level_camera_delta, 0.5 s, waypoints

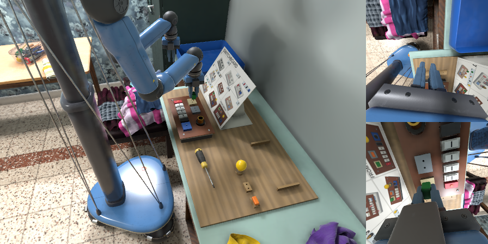R 54 762 996, 0 100 0, -97 0 -23, 21. L -65 688 1232, 0 100 0, 100 0 -1, 13. Base. Camera 1681, 0 69 72, 100 0 0

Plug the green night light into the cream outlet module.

R495514514501500500480 L500500500 B500500500
